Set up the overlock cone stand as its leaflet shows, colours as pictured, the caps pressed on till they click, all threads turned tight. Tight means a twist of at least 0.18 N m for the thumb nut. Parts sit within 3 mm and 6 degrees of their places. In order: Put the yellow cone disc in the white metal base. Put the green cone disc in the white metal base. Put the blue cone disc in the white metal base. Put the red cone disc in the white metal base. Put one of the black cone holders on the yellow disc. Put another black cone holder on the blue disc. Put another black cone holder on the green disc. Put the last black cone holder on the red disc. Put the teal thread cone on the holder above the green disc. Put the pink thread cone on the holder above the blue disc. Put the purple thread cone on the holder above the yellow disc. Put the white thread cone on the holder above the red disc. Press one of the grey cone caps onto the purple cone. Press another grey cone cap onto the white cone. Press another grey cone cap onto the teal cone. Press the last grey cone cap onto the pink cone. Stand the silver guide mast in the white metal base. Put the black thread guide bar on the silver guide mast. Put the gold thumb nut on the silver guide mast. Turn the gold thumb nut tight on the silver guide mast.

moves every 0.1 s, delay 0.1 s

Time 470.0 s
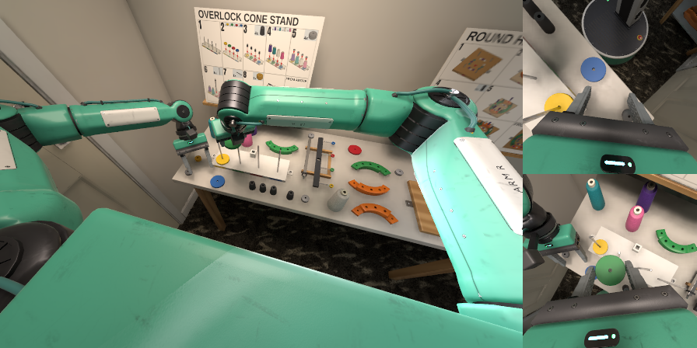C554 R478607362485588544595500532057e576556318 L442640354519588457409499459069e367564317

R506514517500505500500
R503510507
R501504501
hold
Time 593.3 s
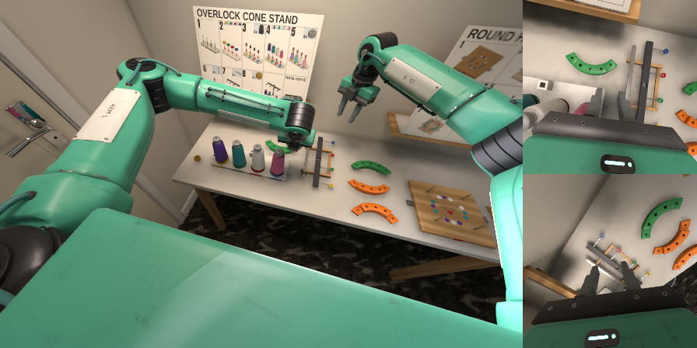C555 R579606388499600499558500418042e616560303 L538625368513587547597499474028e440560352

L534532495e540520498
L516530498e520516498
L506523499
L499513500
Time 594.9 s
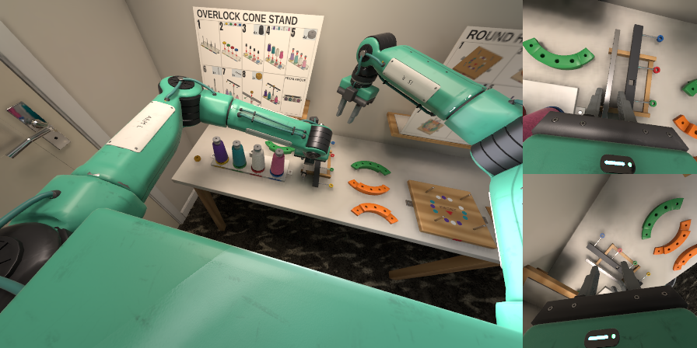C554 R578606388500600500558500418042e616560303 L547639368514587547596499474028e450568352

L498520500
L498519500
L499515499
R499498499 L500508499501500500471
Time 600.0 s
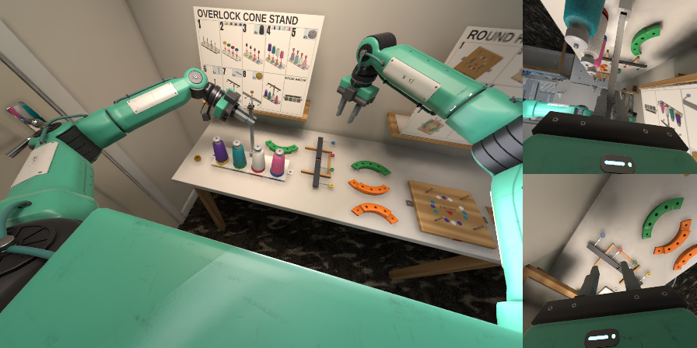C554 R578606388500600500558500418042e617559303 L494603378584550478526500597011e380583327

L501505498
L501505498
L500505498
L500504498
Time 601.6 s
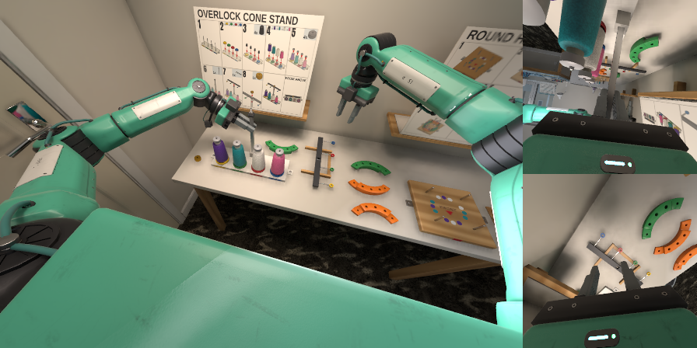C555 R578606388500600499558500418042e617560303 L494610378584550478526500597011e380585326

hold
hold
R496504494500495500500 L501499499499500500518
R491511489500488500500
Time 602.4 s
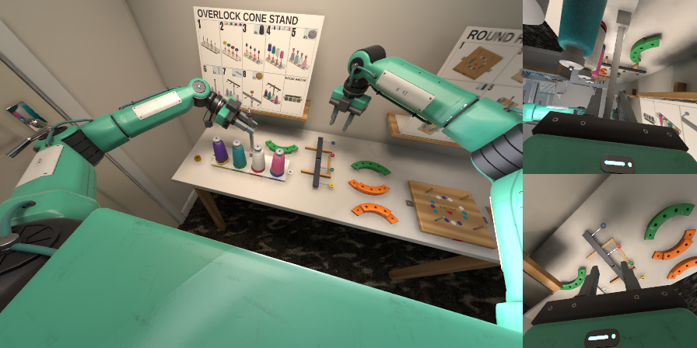C554 R571615381500600499581499441039e620565301 L494610378584549477526501597029e380585327

R477541476500472501500
R486539484500482500500
R493533491500491500500
R497523496
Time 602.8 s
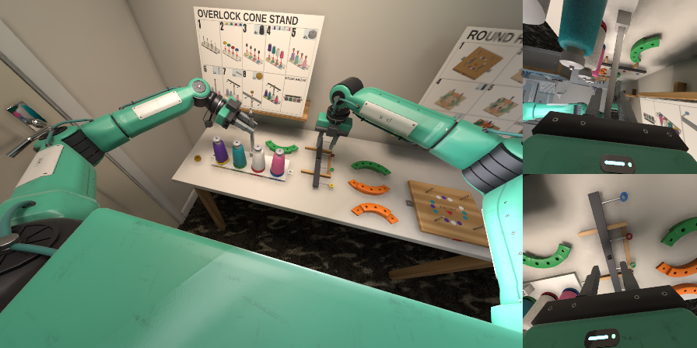C554 R562632372500600499596499473039e620574300 L494610378584549477526501597029e380585327

R500511498 L500499498
hold
R501499499
hold
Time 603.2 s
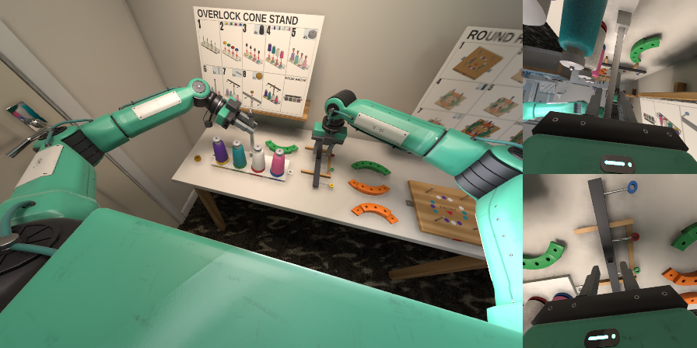C554 R562637372500600499597500474039e620575300 L494610378584549477526501597029e380585327

hold
hold
hold
R502499499
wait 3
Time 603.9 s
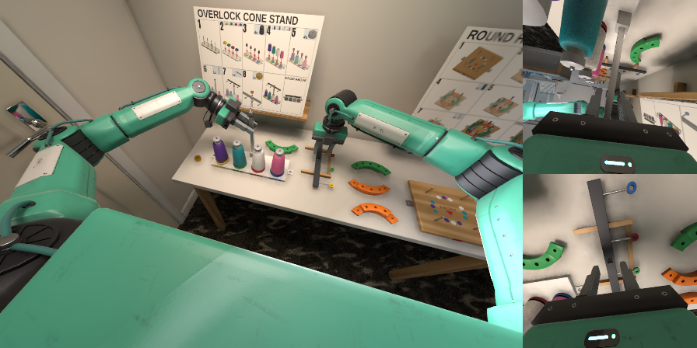C554 R562637372500600499597500474039e620575299 L494610378584549477526501597029e380585327

R500506499500499500500
R501514499
R501520499
R501520499
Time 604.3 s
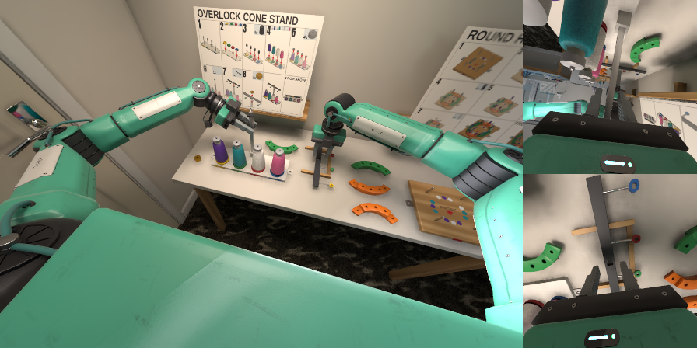C554 R562642372500600499597499475039e620578299 L494610378584549477526501597029e380585327

R500515498
R500508498501500500461
R500503499
hold
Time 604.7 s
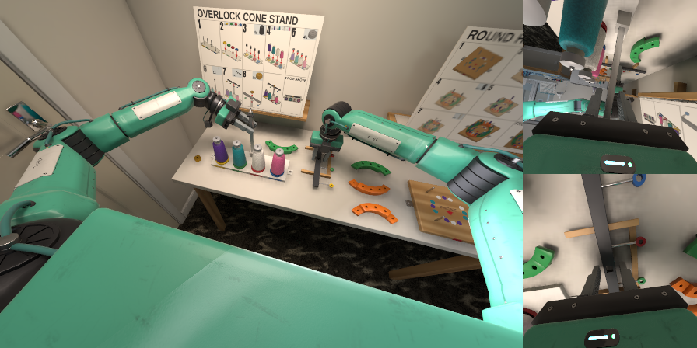C554 R562646372500600500597500475021e619580299 L494610378584549477526501597029e380585327

hold
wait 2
R501491499 L501491499
R501482499 L498484499501498501500
R500469499 L485487498502490508500
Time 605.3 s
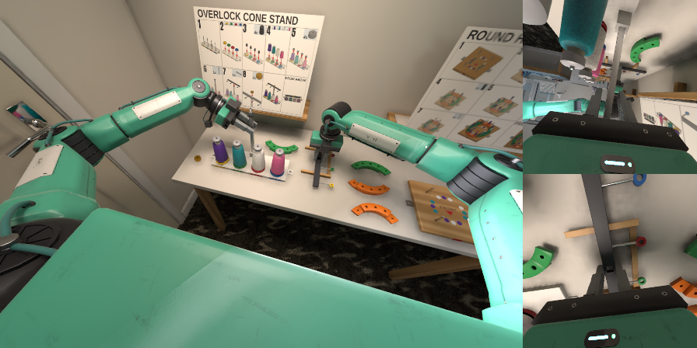C555 R562644372500600500597500475022e620578299 L494608378584549478525501597029e379584326

R497458499500502500500 L470495497503481515500
R493448500500504500500 L457502496502473521500
R490443501499507500500 L449505496499468525500
R485442503499510500500 L445506497496465527500
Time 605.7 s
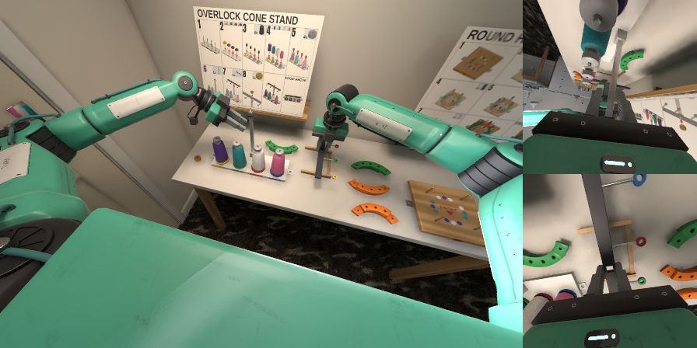C554 R560626372500600500596500471022e619569301 L480607377573568503495500600029e366572316

R480444504500514500500 L445507498493464527513
R472447505500518500500 L445508498490464526500e494484494
R467450507500522500500 L445509497486465525500e500488501
R461454508500526500500 L445515497483466522500
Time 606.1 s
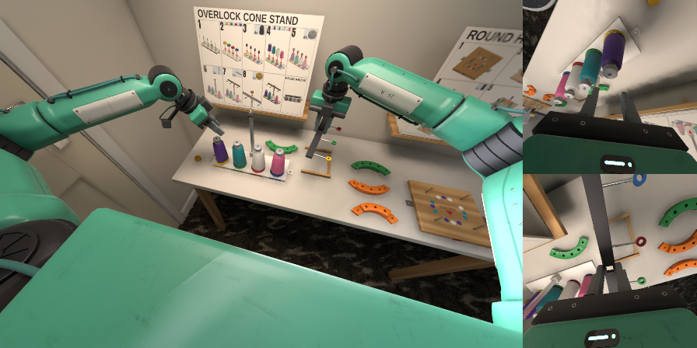C554 R550604374500600499587500450022e611558307 L457610377536591523446500584042e361565311

R456457508500530500500 L448523497482467520500
R451464508500533500500 L456534497483472516500
R448468510500535500500 L466542496485478511500
R444473511500537500500 L478545497489485507500
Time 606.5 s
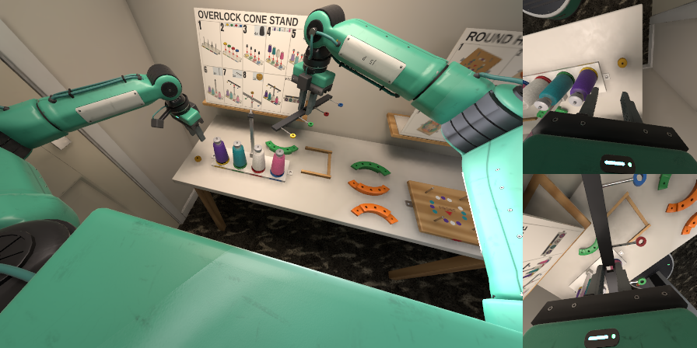C554 R531588378500600499557500418022e593549314 L437623376505600508415500553042e362567312

R442476511501538500500 L488542497494491504500
R442480510501539500500 L496532498
R445484509501538500500 L499522498e504505504
R453496508500532500500 L500511499500500500500e502501503
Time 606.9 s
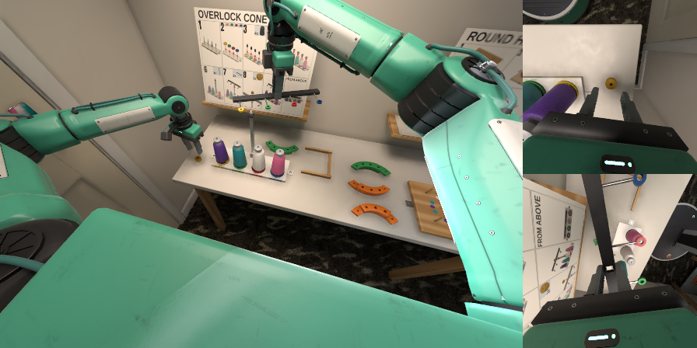C555 R507579383500600499505499400022e567543317 L432639375500600500410500543042e364571313

R465509506500524500500
R482516503501514500500
R494516500
R501511499501501501500
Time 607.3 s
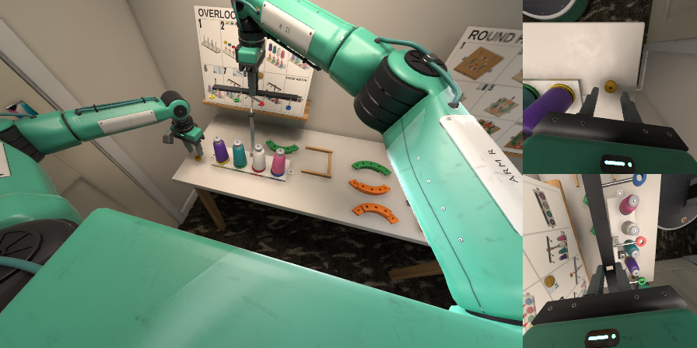C555 R495582386500600500475500403022e557544318 L432640375500600500410500543042e364570313

R501505498
R500501498
R500500498
hold
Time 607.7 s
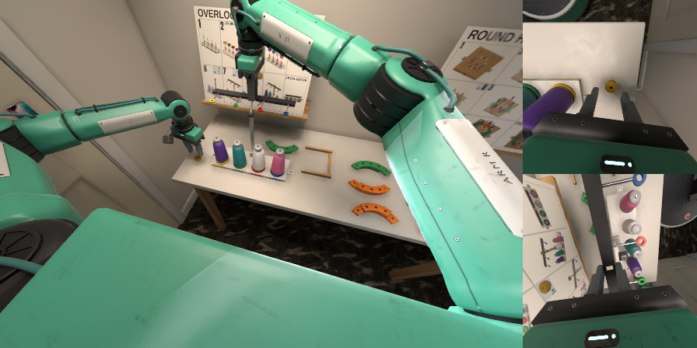C554 R494584386499600500475500403022e557545318 L432640375500600500410500543042e364570313

hold
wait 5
R501499496
R500499494
R500500493
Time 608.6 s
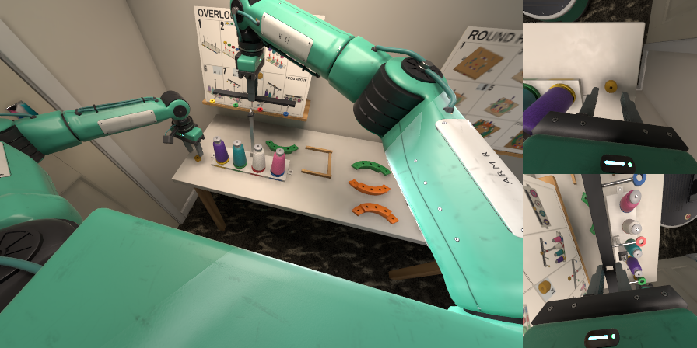C554 R494584385499600500475500403022e558545318 L432640375500600500410500543042e364570313

R500500493
R499500493
R499500493
R499500492
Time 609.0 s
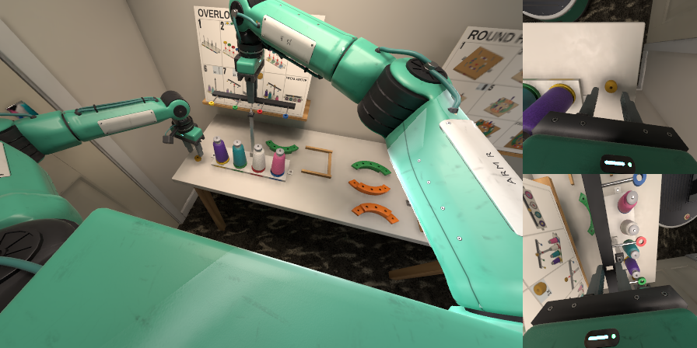C554 R494585383499600500475500403022e560546318 L432640375500600500410500543042e364570313

R500500492
R500500493499501500500
R500501493
R499501493500500500500
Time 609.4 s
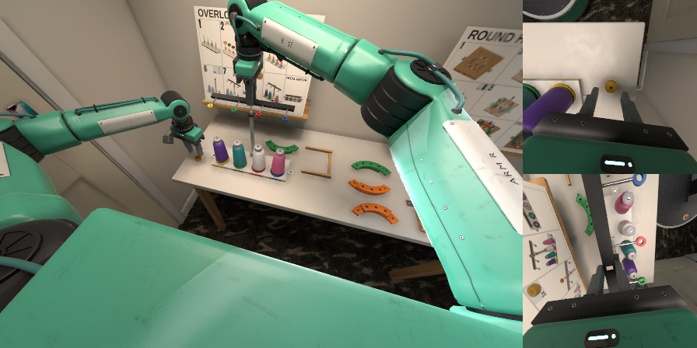C554 R493585381499600500474500403022e561546318 L432640375500600500410500543042e364570314

R499502493
R500502494
R500503494
R500503496
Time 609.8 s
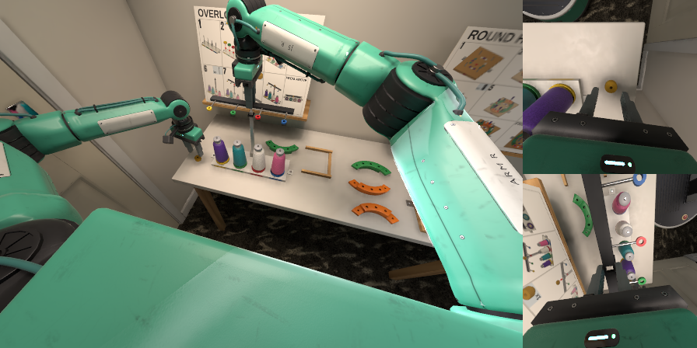C554 R493587379499600500474500403022e563547318 L432640375500600500410500543042e364570314

R500504497
R501505498
R501505498
R501504499
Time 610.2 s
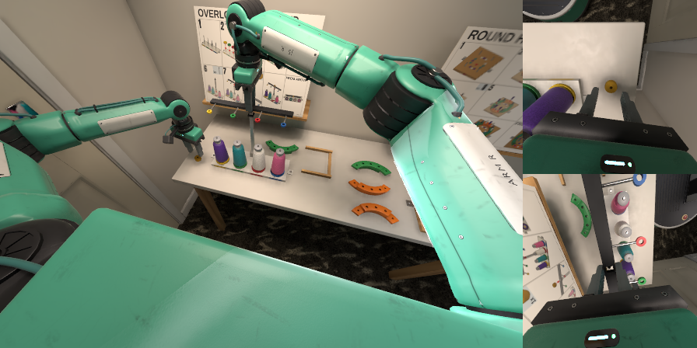C554 R493589378500600500474500403022e564549318 L432640375500600500410500543042e364570314

R500504499
R500505499
R501505498
R501505498
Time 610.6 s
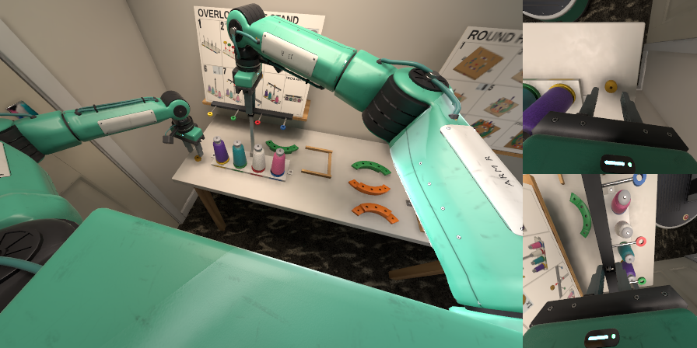C554 R492592378499600500474500403022e564550319 L432640375500600500410500543042e364570314

R501505498
R501505498
R501504499
R501506499
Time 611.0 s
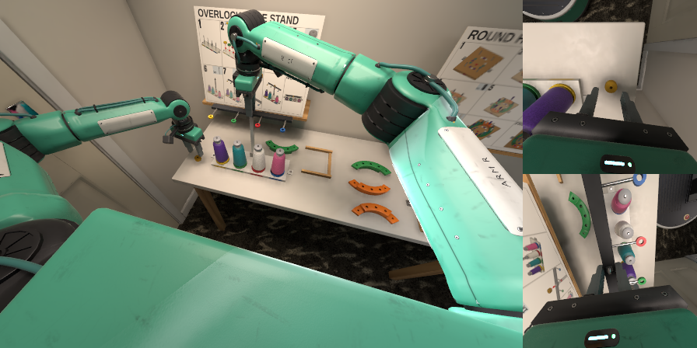C554 R492593378499600500474500403022e564551319 L432640375500600500410500543042e364570314

R501499499
hold
hold
hold
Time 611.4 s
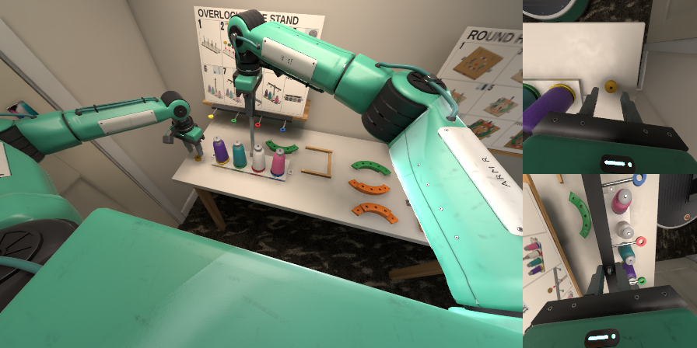C554 R492593378499600500474500403022e564550319 L432640375500600500410500543042e364570314

hold
hold
R501499499500500500517 L499506499
L498514498
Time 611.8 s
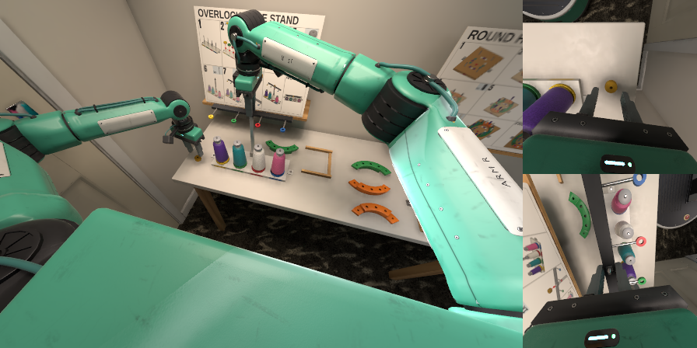C554 R492593378499600500474500403022e564551319 L432640375500600500410500543042e364570314

L499520498
L500520498
L500514498
R501499498 L500508498500500500460
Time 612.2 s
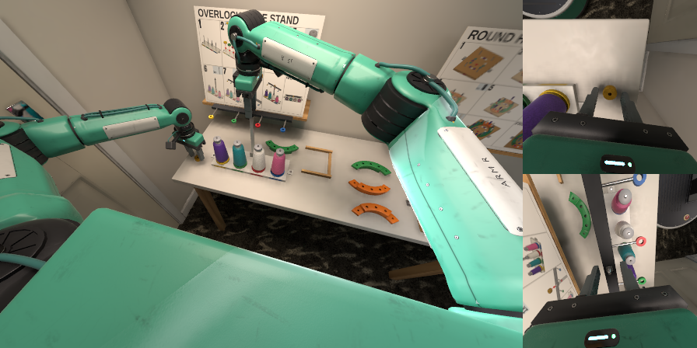C554 R492593378500600500474500403039e564551319 L431648375500600500410500543042e365573314

L501503499500500500460
L501500499500500500460
L501499499501500500473
hold
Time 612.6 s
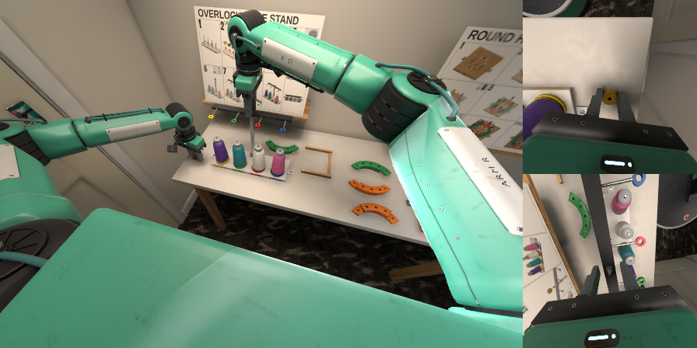C554 R493593378500600500474500403039e564551319 L431650375500600500410500543027e365573314

L501499499500500500500
hold
hold
hold
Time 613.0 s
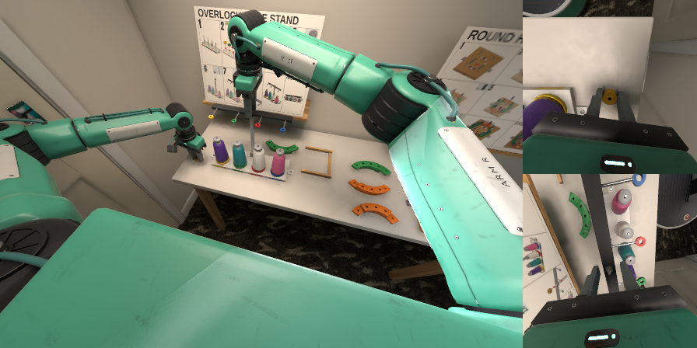C554 R493593378500600500474500403039e564551319 L431650375500600500410500543027e365573314

hold
R501491498 L501488499
R503484498 L501476500500499500500
R517484497 L502462500500497500500
R534490495 L504455500500494500500
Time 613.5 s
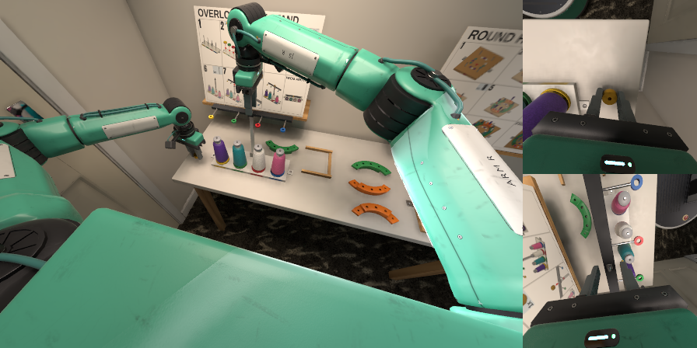C554 R495589378500600500474500403039e566548318 L432642375500600500409500541027e364571313

R550494495 L508448501500491501500e502485505
R558496493 L512447502499487501500
R562496493 L515446503499483501500
R562496493 L516448503498479501500
